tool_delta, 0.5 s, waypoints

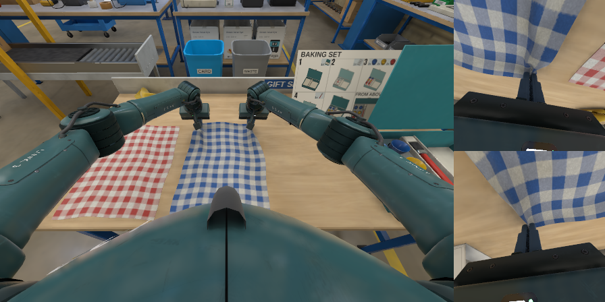R 103 511 565, -1 94 34, -100 -1 2, 3. L -123 513 565, 1 94 33, -100 1 0, 3. Base. Head 0 52. Camera 546, 0 78 62, 100 0 0

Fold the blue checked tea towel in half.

R508501433500497500502 L508500433500496500497 B500500500 E499500
